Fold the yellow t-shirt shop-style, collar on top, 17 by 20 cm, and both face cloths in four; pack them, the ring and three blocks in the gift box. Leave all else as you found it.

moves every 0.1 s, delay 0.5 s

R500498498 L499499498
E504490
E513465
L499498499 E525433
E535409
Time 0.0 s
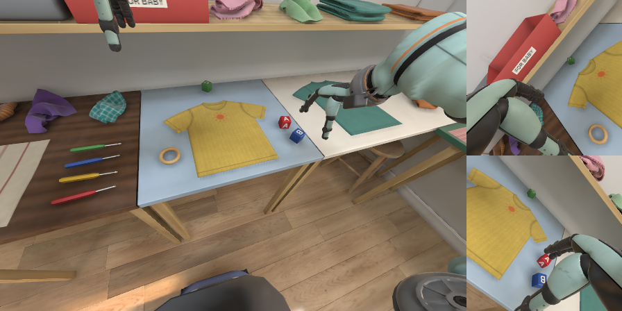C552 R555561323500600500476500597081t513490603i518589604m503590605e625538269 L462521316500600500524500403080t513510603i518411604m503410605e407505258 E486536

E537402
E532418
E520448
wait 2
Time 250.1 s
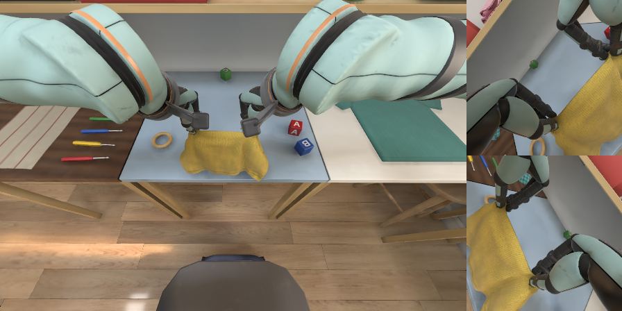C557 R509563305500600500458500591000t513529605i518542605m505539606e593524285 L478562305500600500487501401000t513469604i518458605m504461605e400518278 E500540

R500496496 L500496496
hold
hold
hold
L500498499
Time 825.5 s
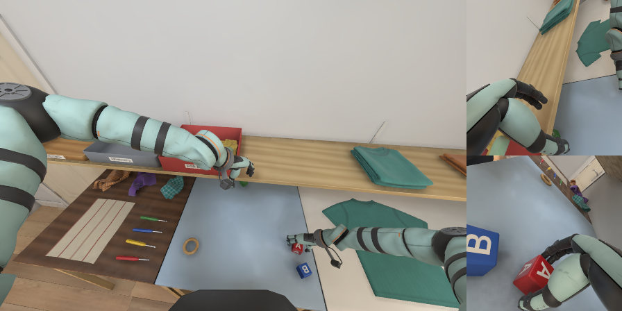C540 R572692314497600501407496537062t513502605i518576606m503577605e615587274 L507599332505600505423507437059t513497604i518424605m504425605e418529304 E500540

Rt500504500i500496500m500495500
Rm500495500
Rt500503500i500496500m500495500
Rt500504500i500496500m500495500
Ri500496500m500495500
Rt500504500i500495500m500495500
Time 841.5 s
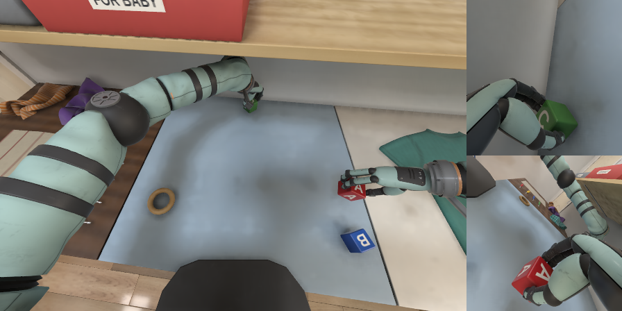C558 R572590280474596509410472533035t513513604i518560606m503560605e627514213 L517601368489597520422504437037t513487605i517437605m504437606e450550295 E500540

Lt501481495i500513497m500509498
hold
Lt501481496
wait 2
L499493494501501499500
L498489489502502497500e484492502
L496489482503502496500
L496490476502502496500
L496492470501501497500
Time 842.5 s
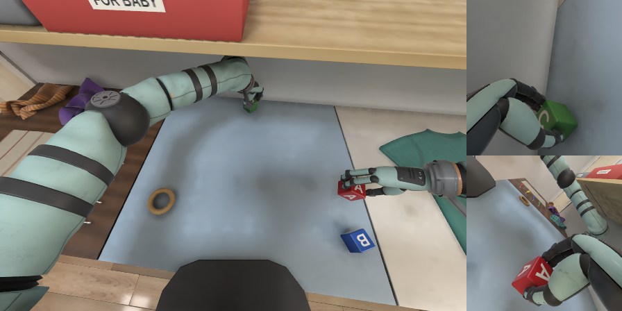C558 R572590280474596509410472533035t513513604i518560606m503560605e627514213 L517601368489597520422504437035t513485604i518438605m503437605e450550295 E500540

Rt502520496 L495494466501501497500
L495495464501501497500
L495496462
L495496462500500498500
L495496463500501498500
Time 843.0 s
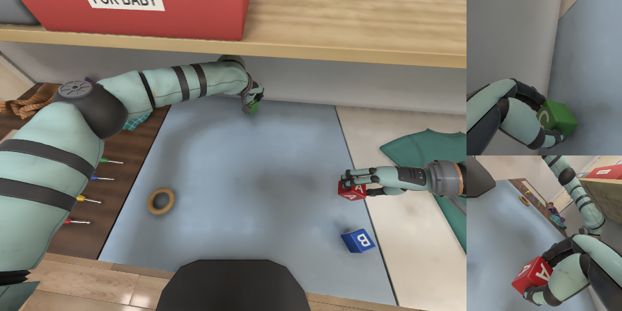C558 R572590280474596509410472533035t513513604i518560606m503560605e627514213 L516597360495597525421511440035t513485605i518438605m503437605e437544295 E500540

L495496464498501498500e486497497
L495496465497500498500e488495497
L494495465496500499500
L493495465496500499500
L494495465496500499500
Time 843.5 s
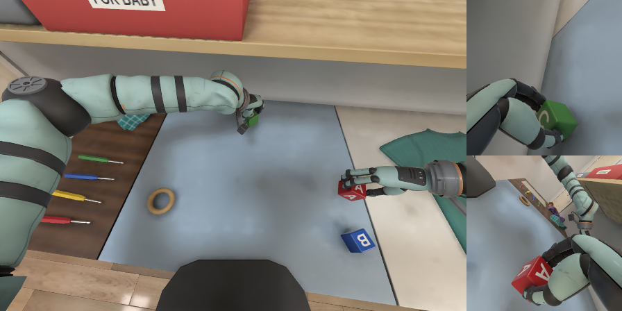C558 R572590280474596509410472533035t514513604i518560606m503560605e627514213 L514595340500596527421516441035t513485605i518438605m503437605e425543293 E500540

L494494466495499499500
L493493467495499499500
L493493467495500499500
L493491467494500500500
L492488469493500500500
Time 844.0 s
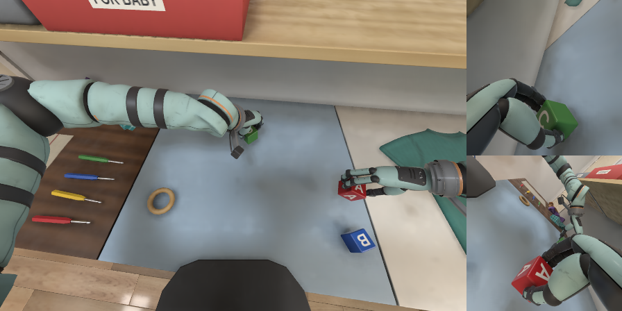C558 R572590280474596509410472533035t514513604i518560606m503560605e627514213 L512594323503597523421516441035t513485605i518438605m503437605e419541292 E500540

L492485472493500500500
Rt500520496 L492485475493500501500
L493487480494500501500
L495490486496500500500
L497494492498500500500
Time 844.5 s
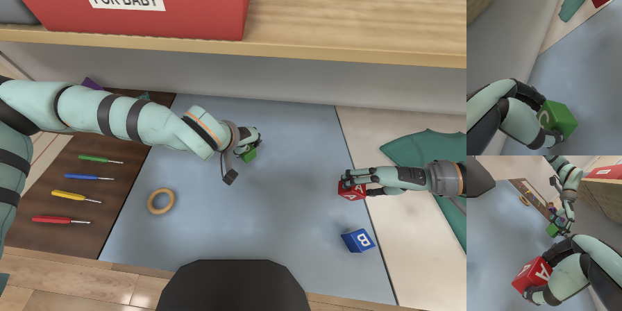C558 R572590280474596509410472533035t514513604i518560606m503560605e628514213 L508590304504599513422512439035t513485605i518438605m503437605e414537290 E500540

hold
Lt502480495i499512498
hold
hold
hold
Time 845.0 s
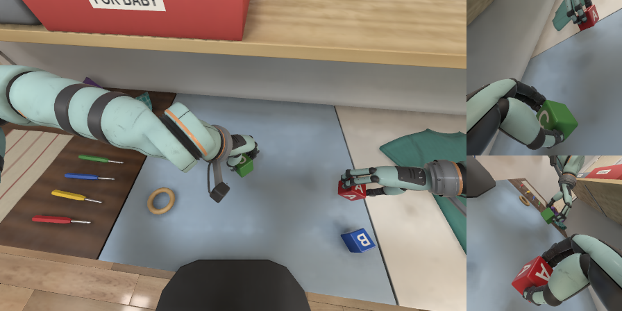C558 R572590280474596509410472533035t513513604i518560606m503560605e628514214 L505584293504600504422506438035t513485605i518438605m503437605e412532288 E500540

hold
L500499500
hold
hold
hold
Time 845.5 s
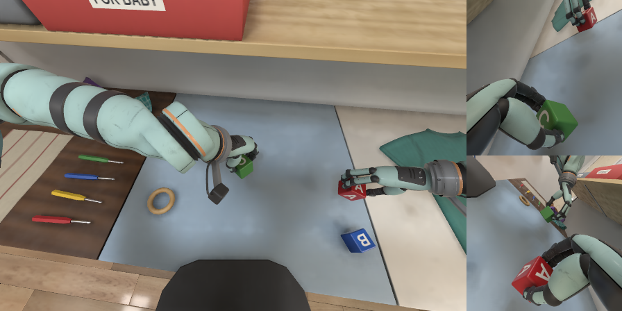C558 R572590280474596509410472533035t513513604i518560606m503560605e628514214 L505584293504600503422505438034t514485604i517438605m503437605e412531288 E500540

R499499499 L499497499
L499496499
Re503500505 L499494498e500495498
Re504498506 L499491498e500493496
Re505497508 L499489498e499492495
Re505498509 L499489498e499492495
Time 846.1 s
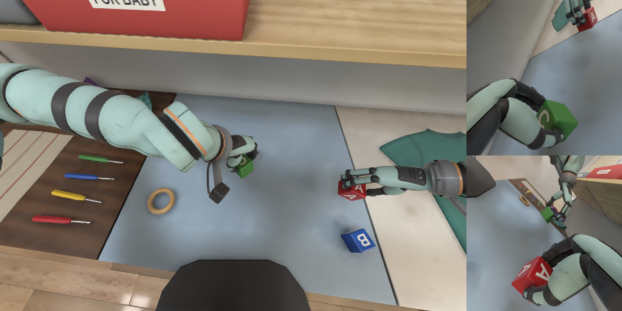C558 R572590280474596509410472533035t513513604i518560606m503560605e628514214 L505584293504600503422505438034t514485604i517438605m503437605e412531288 E500540

R500500499e505497509 L499487499e499490495
Re505496509 L499485500e499488494
Re505495509 L499483499501500500500e500485493
R499498499e505495510 L499481499t500481495i500513497e500484492
Re504495510 L499481499e499484492
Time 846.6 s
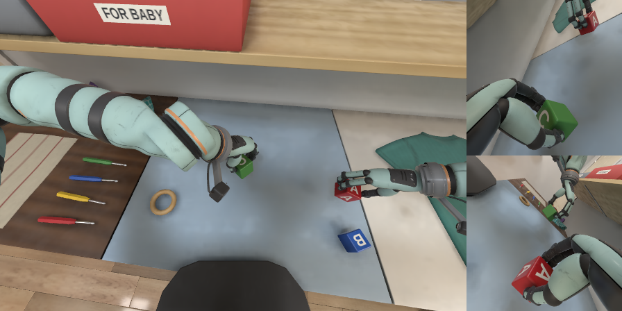C557 R572595283474596509410472533035t513513604i518560606m503560605e629518218 L505585295504600503422505438034t514485604i517438605m503437605e412532289 E500540

Re503494510 L499480499e500482492
Re502495510 L499479499e500481492
Re502495509 L499478499e500481492
Re501495508 L499478499e500481492
Re500495508 L499477499e500480492
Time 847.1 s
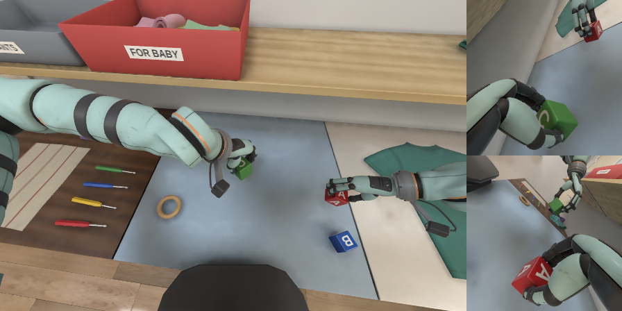C554 R572607289474596509410472533035t513513604i518560606m503560605e631526229 L505588302504600504422505438034t513485604i517438605m503437605e411535291 E500540

Re500495508 L499478498e500481492
Re499495507 L499477499e500480492
Re499495507 L499477500e500479492
Re498495506 L499477499e501479493
Re498496505 L499480499e501482494
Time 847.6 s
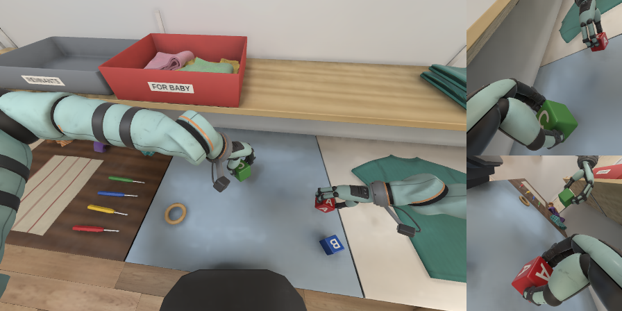C550 R572621297474596509410472533035t513513604i518560606m503560605e632536240 L505590310504600504422505438035t513485604i518438605m503437605e411537294 E500540

R499498499e498497504 L499482499e501484494
Re497496504 L499480500e501482494
Re496496504 L499480499e501482494
Re496496503 L499482498e501483495
Re496496503 L499483499e501484495
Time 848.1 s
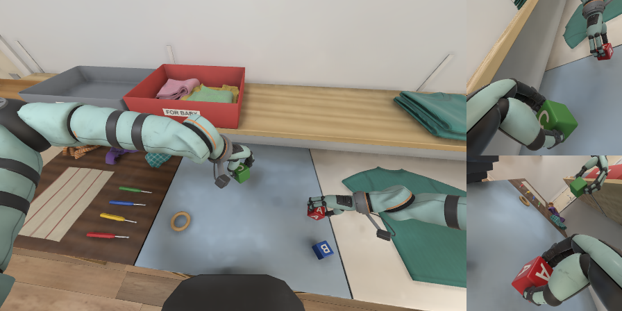C547 R572635304474596509410472533035t513513604i518560606m503560605e632548251 L505593317504600504422505438035t513485604i518438605m503437605e411540298 E500540

Re496497502 L499485499e501486496
Re497497501 L499486499e500488497
R499497499e497497501 L498488499499500500500e500491497
L499489499e500493498
L499490499e502495499
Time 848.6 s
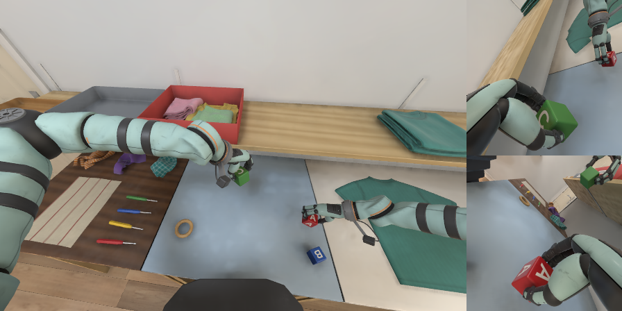C544 R572648310474596509410472533035t513513604i518560606m503560605e630559258 L505596323504600504422505438035t513485604i518438605m503437605e412543300 E500540

L499494499e499496499
L499495500e499497499
hold
hold
hold
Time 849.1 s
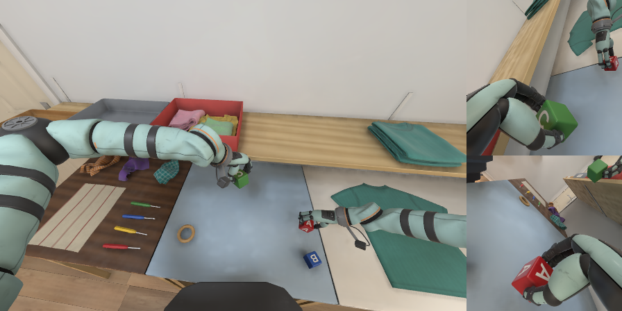C543 R572655313474596509410472533035t513513604i518560606m503560605e628566261 L505598326504600503422505438035t513485604i518438605m503437605e412546302 E500540

hold
R498497499 L497491499501499500500
R497496499500501499500 L496484499501498500500
R496495500 L493476499501496500500
R494494500500501500500 L491470499501495500500
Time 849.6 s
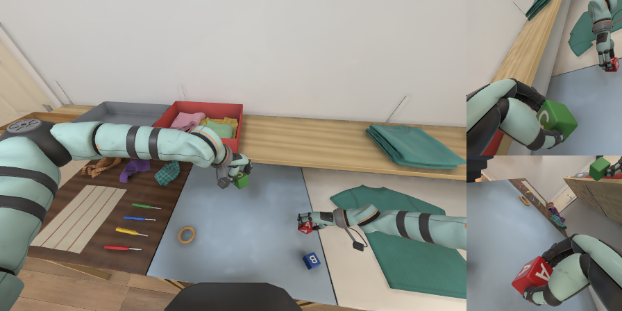C543 R572657313474596509410472533035t513513604i518560606m503560605e628567262 L505599327504600503422505438035t513485604i518438605m503437605e412547302 E500540

R492494500500502499500 L488468500502495501500
R492493501500502499500 L486467501502495501500
R491493501500502500500 L484468502502494501500
R490493501500502500500 L482469502502494501500
R489493501500502499500 L481471502502493501500
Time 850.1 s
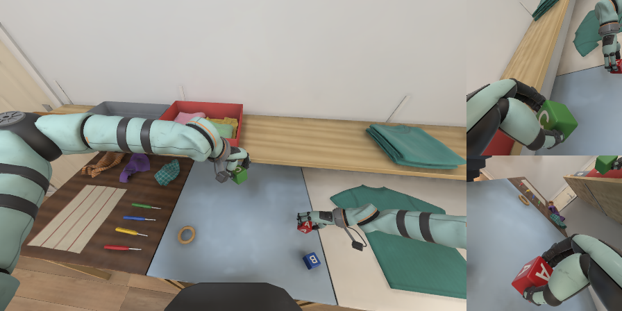C543 R571656313475596509410473534035t513513604i518560606m503560605e628566262 L503591327504600505425506434035t513485604i518438605m503437605e410542301 E500540

R489492501500503499500 L479472503502492501500
R488492501500503499500 L477473505502492501500
R487492502500503499500 L474473507503491502500
R486491503500503500500 L472475508503491502500
R485491502500503500500 L471479509502491501500
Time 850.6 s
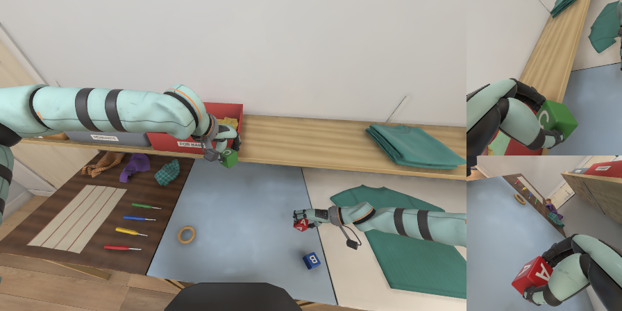C543 R566653315477597510411474538035t513513604i518560606m503560605e628564263 L494573329501600509433507426035t513485604i518438605m503437605e404528295 E500540

R486491502500503499500 L471484510502491501500
R487491502500503499500 L471490511502491502500
R487491502500503500500 L471494514502491503500
R489492502499503500500 L472497516501491503500
R490492501499502499500 L472498518501491502500
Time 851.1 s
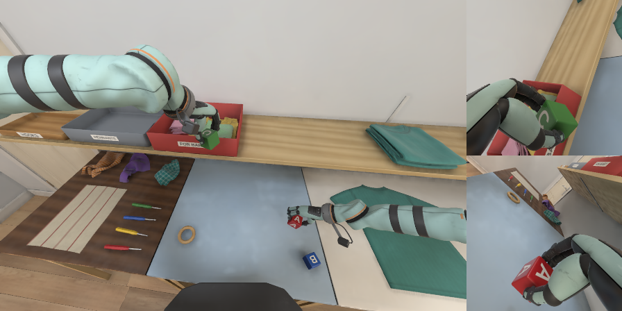C543 R559650316478597511413475544035t513513604i518560606m503560605e627563266 L480560333497599513446510416035t513485604i518438605m503437605e397521287 E500540

R490492501500502499500 L472499520501492502500
R490492501500503499500 L472499521501492503500
R490491501499503499500 L472499522500491503500
R489490502499502499500 L474498522500491502500
R487490502500502499500 L476499522501492502500
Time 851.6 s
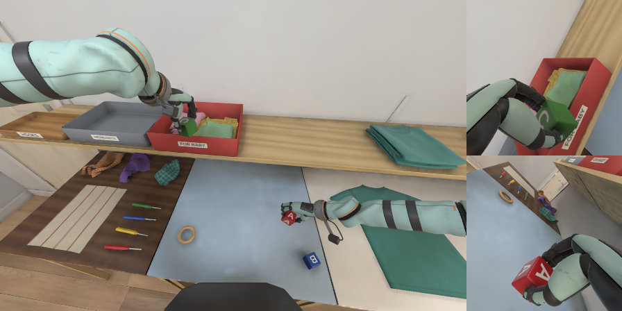C543 R553646318480597511416477548035t513513604i518560606m503560605e625560270 L465558342491599515461510409035t513485604i518438605m503437605e392521282 E500540

R485488502500503499500 L478502523501492503500
R483486502500504499500 L480506522500492503500
R482485502499504499500 L483511521499493503500
R481484502499504499500 L486514519499494502500
R484486502 L490512515500495502500
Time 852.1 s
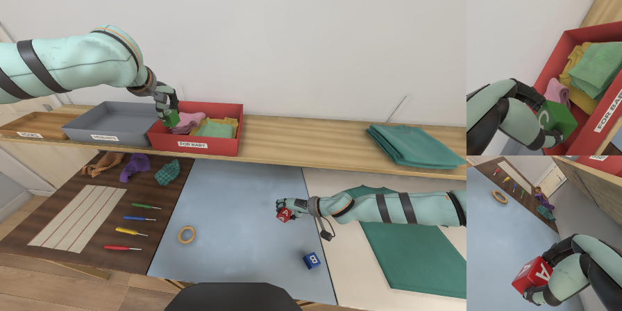C543 R547642319483598511418479553035t513513604i518560606m503560605e622557274 L450558355485598513475509403035t513485604i518438605m503437605e391523282 E500540

R489490501500502500500 L494509510500497502500
R494494499 L497504504
hold
hold
hold
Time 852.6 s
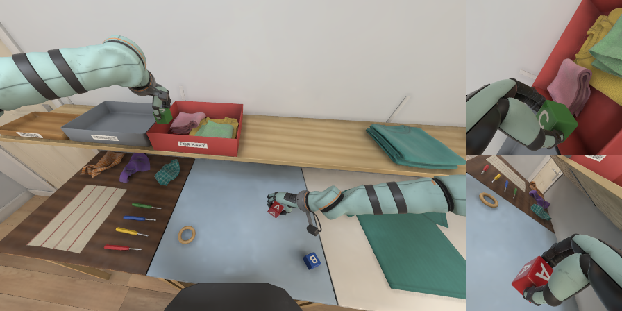C543 R539636320485598511421481558035t513513604i518560606m503560605e619553280 L441564365479597508487506401035t513485604i518438605m503437605e394526285 E500540

hold
hold
R500498500
R500498500
hold
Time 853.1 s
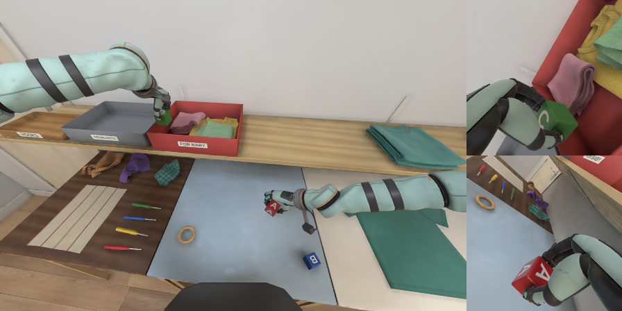C543 R536634321485598511422481559035t513513604i518560606m503560605e617552282 L440566367478597508488506401035t513485604i518438605m503437605e395527287 E500540

R500499499
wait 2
R500498499t500520496i500487496 L499502500
L499506500
L499511501499500500500
L498515501
L498517500
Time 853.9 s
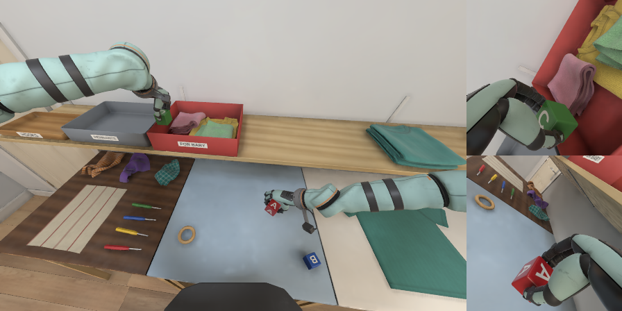C543 R536634321485598511422481559035t513513604i518560606m503560605e617552282 L440566367478597508488506401035t513485604i518438605m503437605e395527287 E500540

L499519499
L499518499
L500516499
L500512498500501499500
L500508498
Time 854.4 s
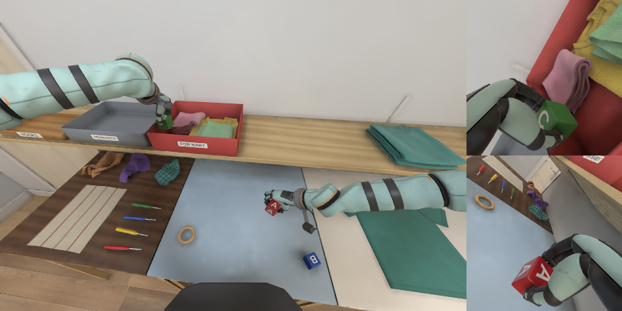C543 R536634321485598511422481559035t512513604i518560605m503560605e617552281 L440573368478597507488504401035t513485604i518438605m503437605e394531288 E500540

L500503499500500500500
hold
hold
Rt502520497i499488497
hold
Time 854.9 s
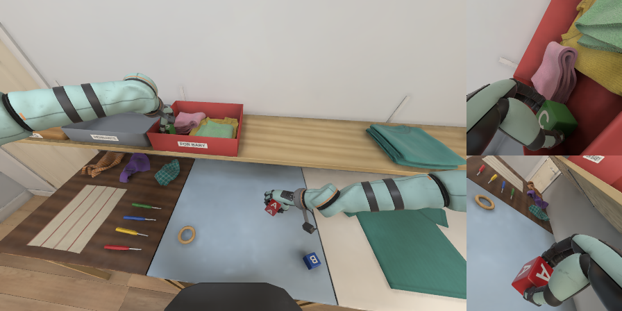C543 R537634321485598511422481559035t512513604i518560605m503560605e617552281 L439582368479597507487504401035t513485604i518438605m503437605e393535289 E500540

hold
L500499498
L500500498
L500501499
Rt502521496 L500501499
L500501498
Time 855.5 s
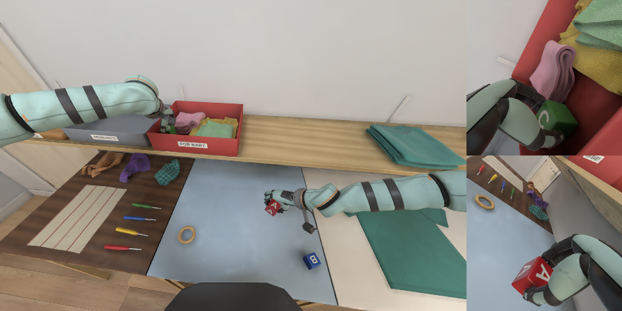C543 R537634321485598511422481559035t512512605i518560605m503560605e617552281 L439582369478597507488504401035t513485604i518438605m503437605e394535289 E500540

L500502498
hold
L500501499
L500502499
L500502498
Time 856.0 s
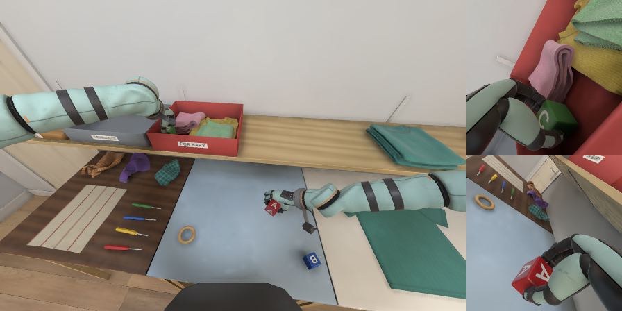C543 R537634321485598511422481559035t513512605i518560605m503560605e617552282 L440583368478597507488504401035t513485604i518438605m503437605e394535289 E500540

L500502498
L500499499
hold
L499499499
hold
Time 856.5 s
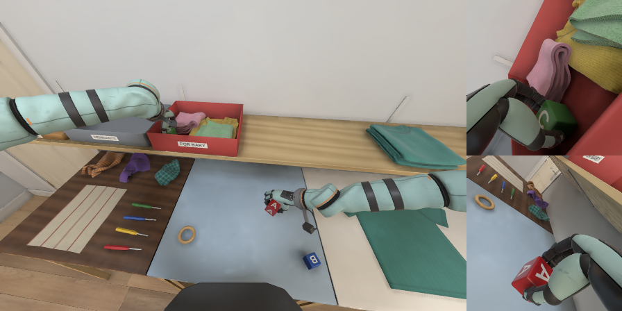C543 R536634321485598511422481559035t513512605i518560605m503560605e617552282 L440585368478597507488505401034t513485604i518438605m503437605e393536289 E500540

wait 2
Lt502482496i499511497m501507498
Lt501492499i499505499m500503499
Lt500501500i500499500m499500500
Lm500499500
Lt500501500i501498500m500498500
Lt500502500i500498500m500497500
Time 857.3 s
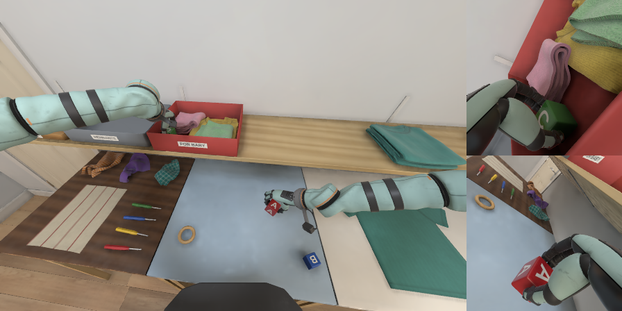C543 R536634321485598511422481559035t513512605i518560605m503560605e617552282 L440585368478597507488504401035t513485604i517438605m504437605e393536289 E500540

Lt500504500i500496500m500496500
Lt500504500i500495500m500496500
Li500496500
Lt500501500
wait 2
L500495498
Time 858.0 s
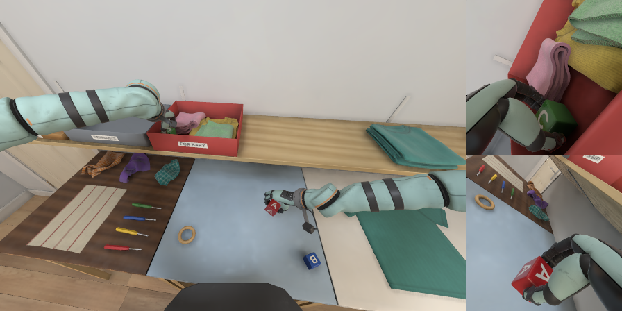C543 R537634321485598511422481559035t513512605i518560605m503560605e617552282 L440585368478597507488504401043t512489604i517434605m503433605e394536289 E500540

L500491498
L500487499
L501483499
L501480498
L500479497
L499479497500500499500
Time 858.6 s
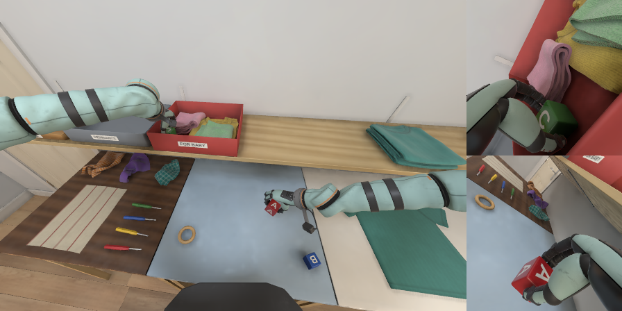C543 R537634321485598511422481559035t513512605i518560605m503560605e617552282 L440583368478597507488504401047t512491604i517431605m503431605e393535289 E500540

L499479496500500498500
L499480495501500497500
L499482495501500497500
L499486496501500498500
L500490496
